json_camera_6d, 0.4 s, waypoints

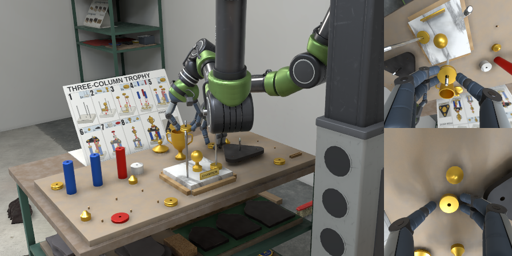R 75 54 1708, 4 95 32, 57 24 -79, 45, tips 0 -31 145, 12 31 146, -12 30 147. L -21 -8 1452, 3 88 47, -99 9 -12, 28, tips 0 23 145, 12 -23 146, -12 -23 146. Base. Camera 638, -4 -95 -32
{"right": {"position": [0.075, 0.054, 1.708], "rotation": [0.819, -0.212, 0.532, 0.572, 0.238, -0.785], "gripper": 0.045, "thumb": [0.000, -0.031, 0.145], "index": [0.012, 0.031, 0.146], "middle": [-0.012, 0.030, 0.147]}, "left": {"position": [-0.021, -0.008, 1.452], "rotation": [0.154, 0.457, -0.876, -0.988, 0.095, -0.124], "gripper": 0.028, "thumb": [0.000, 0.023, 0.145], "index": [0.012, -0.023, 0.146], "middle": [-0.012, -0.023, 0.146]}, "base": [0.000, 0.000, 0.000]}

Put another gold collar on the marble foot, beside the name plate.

{"right": {"position": [0.075, 0.055, 1.708], "rotation": [0.819, -0.212, 0.533, 0.572, 0.238, -0.785], "gripper": 0.045, "thumb": [0.000, -0.031, 0.145], "index": [0.012, 0.031, 0.146], "middle": [-0.012, 0.030, 0.147]}, "left": {"position": [-0.018, 0.043, 1.468], "rotation": [0.382, 0.594, -0.708, -0.919, 0.165, -0.357], "gripper": 0.014, "thumb": [0.000, 0.011, 0.142], "index": [0.012, -0.014, 0.144], "middle": [-0.012, -0.013, 0.144]}, "base": [0.000, 0.000, 0.000]}
